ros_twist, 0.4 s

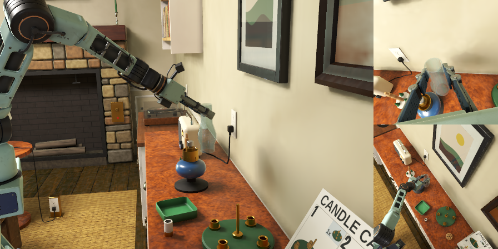R 685 -36 297, 83 -2 -56, -1 -100 2, 40. Camera 145 -1065 542, 40 88 -24, 91 -42 -3

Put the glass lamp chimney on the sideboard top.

twist: {linear: {x: 0.022, y: -0.114, z: -0.201}, angular: {x: 0.00, y: 0.00, z: -0.22}}
gripper: {position: 0.027}
